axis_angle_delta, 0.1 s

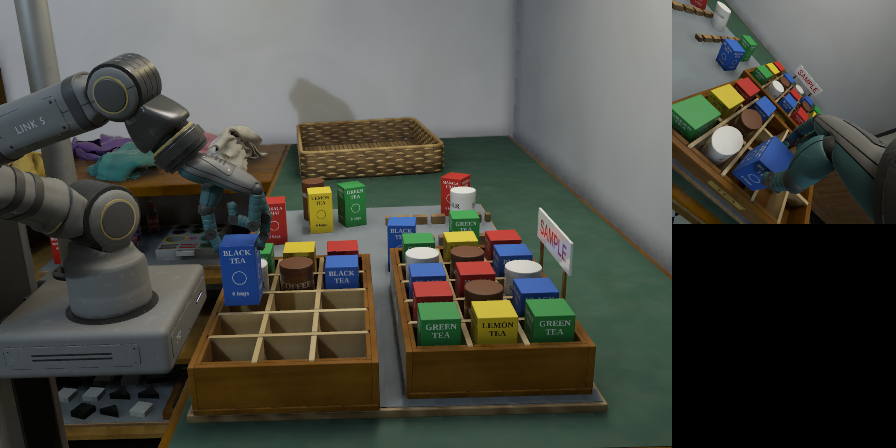R 334 -280 148, 1 0 -100, 100 0 1, 24, tips 13 14 104, 13 64 105, 5 37 54. Base. Camera 476 -1046 415, -3 95 -31, 100 2 -4

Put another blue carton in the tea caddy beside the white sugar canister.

position: 0.0 0.0 -0.2; gripper: 0.9; thumb: 0.0 0.7 -0.1; index: 0.1 -0.7 -0.1; middle: 0.0 0.0 0.1
base: 0.0 0.0 0.0
